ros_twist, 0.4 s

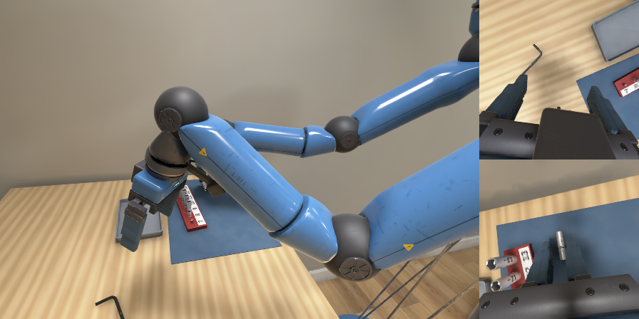R 727 -57 46, 37 -33 -86, -76 -65 -8, 22. L 637 314 153, 29 5 -96, 9 -100 -3, 94. Camera 363 607 470, 32 -85 -42, -92 -39 8

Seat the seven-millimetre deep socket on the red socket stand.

right_twist: {linear: {x: 0.002, y: -0.001, z: -0.014}, angular: {x: 0.06, y: 0.07, z: -0.01}}
right_gripper: {position: 0.022}
left_twist: {linear: {x: 0.000, y: 0.000, z: 0.000}, angular: {x: 0.00, y: 0.00, z: 0.00}}
left_gripper: {position: 0.094}
